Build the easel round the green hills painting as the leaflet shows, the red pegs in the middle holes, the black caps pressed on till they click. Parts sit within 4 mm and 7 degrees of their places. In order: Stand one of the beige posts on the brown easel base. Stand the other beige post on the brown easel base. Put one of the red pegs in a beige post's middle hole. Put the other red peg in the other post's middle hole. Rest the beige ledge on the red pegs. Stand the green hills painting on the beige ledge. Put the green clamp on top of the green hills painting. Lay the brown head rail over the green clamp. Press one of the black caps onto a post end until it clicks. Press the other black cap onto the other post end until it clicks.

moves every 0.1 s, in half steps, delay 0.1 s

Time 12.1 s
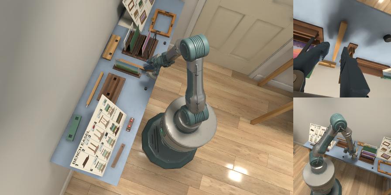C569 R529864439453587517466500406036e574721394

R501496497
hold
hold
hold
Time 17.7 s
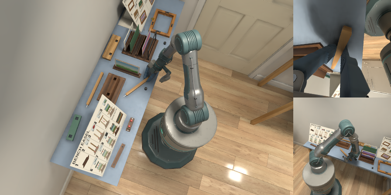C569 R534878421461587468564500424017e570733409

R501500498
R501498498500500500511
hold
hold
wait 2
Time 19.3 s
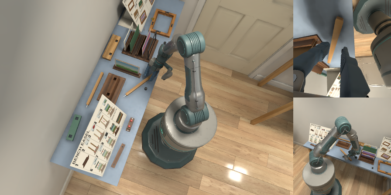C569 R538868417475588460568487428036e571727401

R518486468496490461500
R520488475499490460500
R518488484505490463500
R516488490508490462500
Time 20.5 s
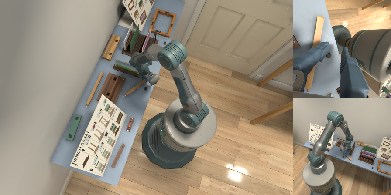C569 R540862407549586486555456428036e545726382

R472498491536492485500
R470492498537492489500
R467490504538490494500
R466490505538490496500
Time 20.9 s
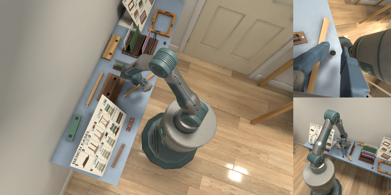C569 R534862406557582507555468423036e539728376

R462492507538490499500
R459494510537488503500
R463504509534488505500
R471514508529490508500
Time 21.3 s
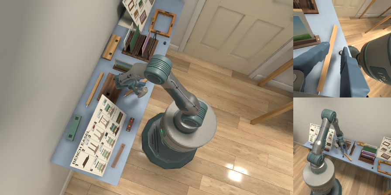C569 R526861408557576532560488421036e533729368

R482514505519494506500
hold
hold
hold
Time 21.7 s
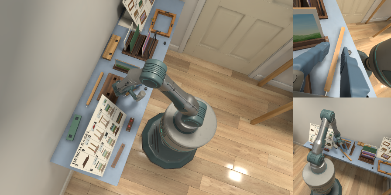C569 R522864409553572545564501423036e528732365

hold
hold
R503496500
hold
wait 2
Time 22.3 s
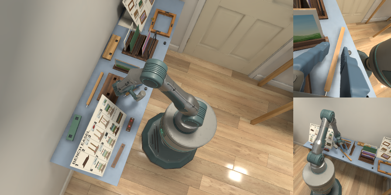C569 R522863409552573545564501423036e529731365

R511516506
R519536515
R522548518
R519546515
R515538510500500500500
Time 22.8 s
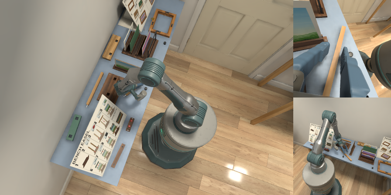C569 R525871412553572545564501423036e525737370

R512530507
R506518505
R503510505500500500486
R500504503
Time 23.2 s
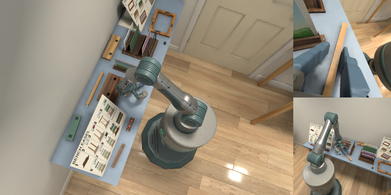C569 R527876414553572544564501423036e523740372

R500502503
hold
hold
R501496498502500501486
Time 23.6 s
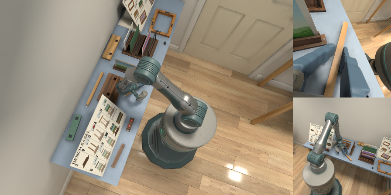C569 R527877415553572544564500423022e522741373

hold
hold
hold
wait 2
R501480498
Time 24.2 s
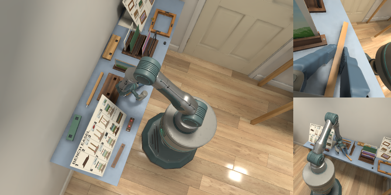C569 R527877415553572545564501423017e522741373

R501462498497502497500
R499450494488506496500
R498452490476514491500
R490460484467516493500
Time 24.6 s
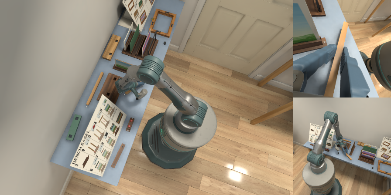C569 R526870414555573540562496422017e526737372

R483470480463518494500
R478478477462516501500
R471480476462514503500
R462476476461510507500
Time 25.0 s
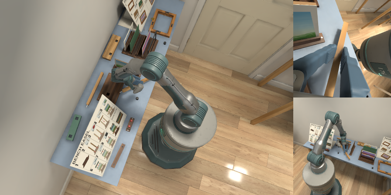C569 R522865411560579513552474419017e530735376

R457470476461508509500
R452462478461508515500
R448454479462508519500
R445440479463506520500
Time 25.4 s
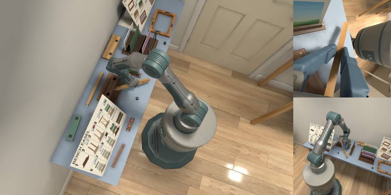C569 R513859406554583488551456426017e532734379

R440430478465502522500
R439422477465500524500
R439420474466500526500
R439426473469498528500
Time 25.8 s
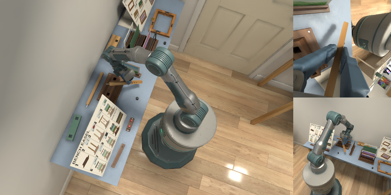C569 R501845402541585467558448437017e536732381

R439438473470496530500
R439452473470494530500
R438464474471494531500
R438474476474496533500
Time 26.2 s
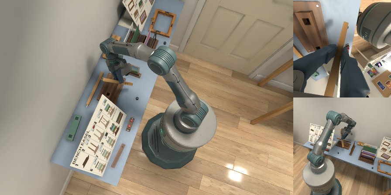C569 R488833397526583451570449450017e538730381

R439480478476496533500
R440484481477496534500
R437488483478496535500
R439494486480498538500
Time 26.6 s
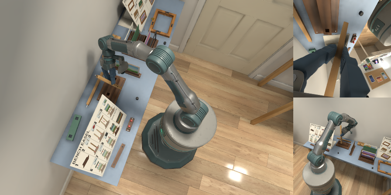C569 R475830393509578438582459461017e537733383

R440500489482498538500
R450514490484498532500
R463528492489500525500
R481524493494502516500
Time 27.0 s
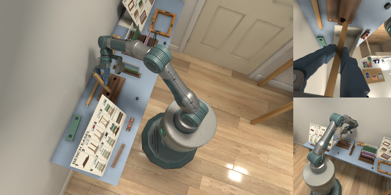C569 R463832391492569428591476467017e533738388

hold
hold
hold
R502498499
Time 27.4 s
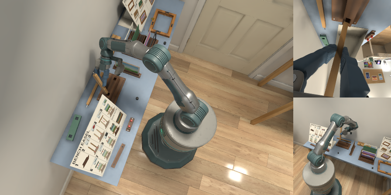C569 R462834391489568428592479466017e533739388

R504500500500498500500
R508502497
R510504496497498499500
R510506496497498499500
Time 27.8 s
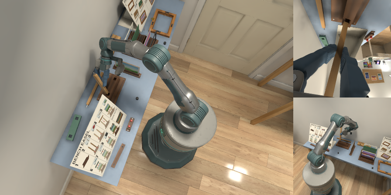C569 R463834391490568427592479467017e533739389

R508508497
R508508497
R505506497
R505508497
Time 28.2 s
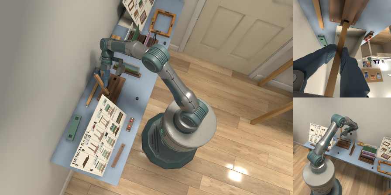C569 R464837390490567427592478468017e533740389

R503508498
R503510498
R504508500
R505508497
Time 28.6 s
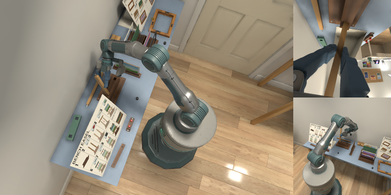C569 R464839390490567427592478468017e532741390

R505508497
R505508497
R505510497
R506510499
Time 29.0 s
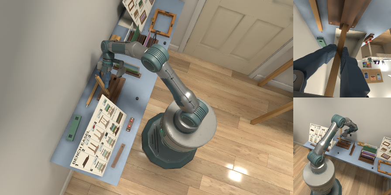C569 R465841390490567427592478468017e532741390

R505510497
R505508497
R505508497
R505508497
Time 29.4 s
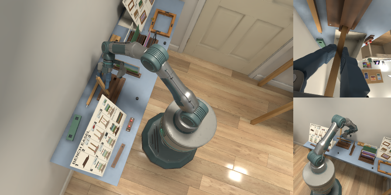C569 R465844390490567427592478468017e532742391

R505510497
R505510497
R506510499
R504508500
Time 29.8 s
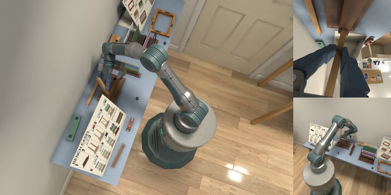C569 R466846390490567427592479468017e531743391

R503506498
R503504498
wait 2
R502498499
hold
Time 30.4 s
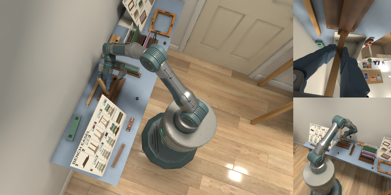C569 R466847390490567426592478468017e531744392

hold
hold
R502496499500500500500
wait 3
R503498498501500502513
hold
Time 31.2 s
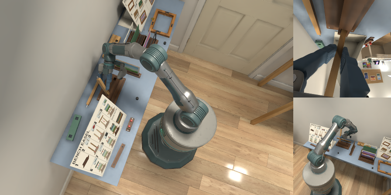C569 R466847390490567426592478468017e530744392

R502498499500500500500
hold
hold
R502496496
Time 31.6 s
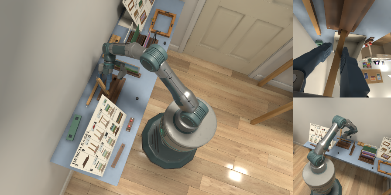C569 R466847390490567426592478468030e530744392

hold
R505498497
hold
R508492505
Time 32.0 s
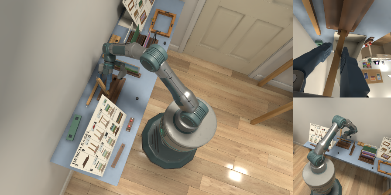C569 R466847390490567426592478468030e531744392

R507480515
R506470529503500501500
R506466536504500500500
R498486539512498497500
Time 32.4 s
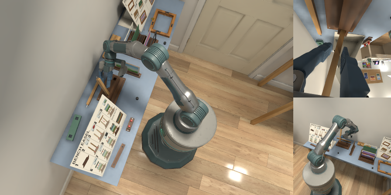C569 R467843395490568427592479468030e533743393

R486514539525498494506
R474542531535498496500
R468554525540498498500
R466554525540496499500
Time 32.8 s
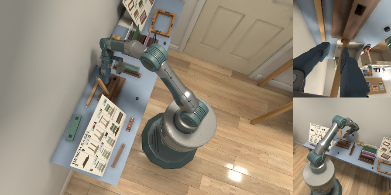C569 R464848401493579439592482466036e531743392

R461548533541496501500
R454540533540496505500
R449534527538496507500
R453534513533496506500
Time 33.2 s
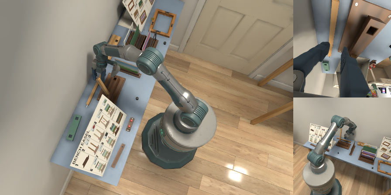C569 R455858408494592462593492465036e526746388

R465540505524498506500
R482530498515498505500
R494514500
hold
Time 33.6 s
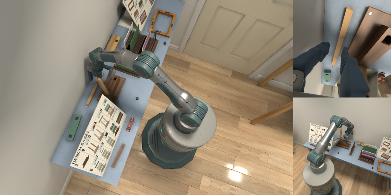C569 R449865409492597475594500466036e522748385

R502496499
hold
R503504497
R502524495
R504542494
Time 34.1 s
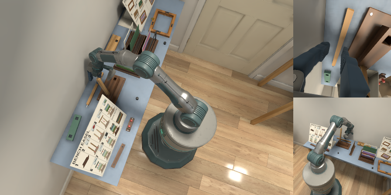C569 R449865409491597476594500466036e522748385

R502550493
R502544493500500500500
R500536494
R501526496
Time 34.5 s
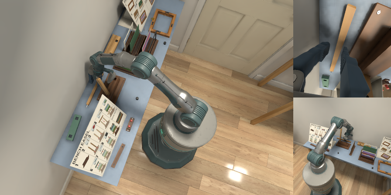C569 R449875408491597476594500466036e519754386

R499518496
R497508499500500500486
R496502499
hold
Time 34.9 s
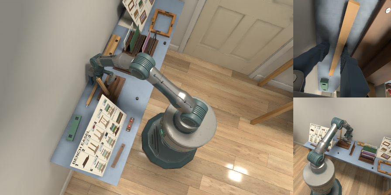C569 R448879408492597476594500466036e517756386

hold
R502498499501500502487
hold
hold
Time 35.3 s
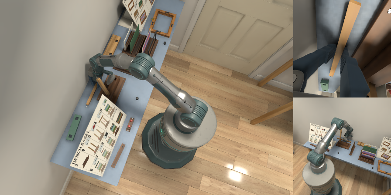C569 R448879408491597476594500466017e517756386

hold
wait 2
R504482499
R505462502
R510442518
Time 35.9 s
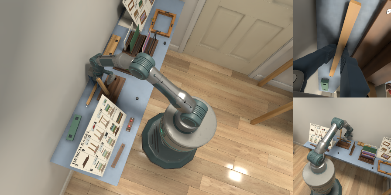C569 R448878408491597476594500466017e518756386

R519434536
R531426553498500501500
R538418561
R546416564
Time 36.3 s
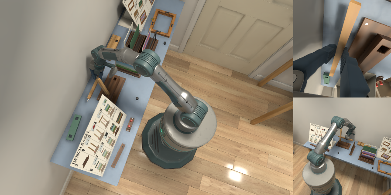C569 R452865416491596475594501466017e523749388

R550416563500500500500
R556418561
R559420560499500503500
R563422558
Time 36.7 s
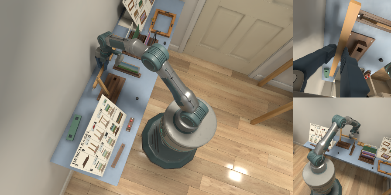C569 R462848429490596475594501466017e532742391

R566422555
R568422550
R572422547500500500500
R575424544
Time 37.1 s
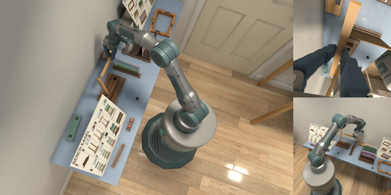C569 R475833440489596474594502466017e542735394

R578424542
R583426537500500500500
R585426532
R588428527500502500500
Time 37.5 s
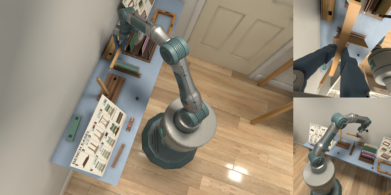C569 R490819449488596474594503466017e553729394

R590430522498502501500
R592434514
R596436506499500503500
R598442495499502503500
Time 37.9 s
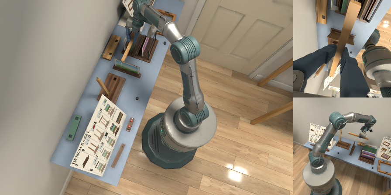C569 R508805453486596474594504465017e563722391

R599454480499502503500
R579492455498502505500
R555530433498502505500
R523562423498502505500
